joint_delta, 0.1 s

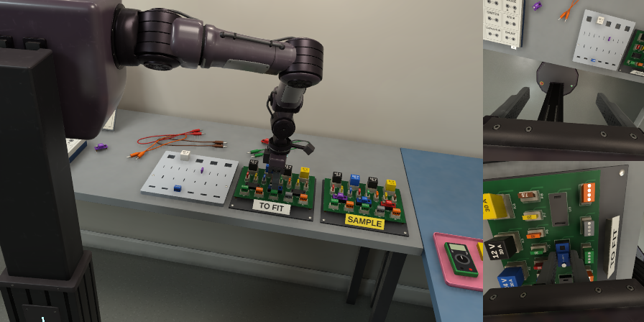R joints 55 79 -95 83 -50 -2 11, 357 -512 28, 0 0 -100, -99 13 0, 22. L joints 153 5 -112 119 -41 47 -147, 303 -52 415, 0 0 -100, 0 -100 0, 110. Torso joints 876. Base. Camera -820 -421 824, 85 1 -52, 5 -100 6

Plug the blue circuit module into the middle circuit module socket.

R500499500499499501500506 L500499500499500500500500 B500500500
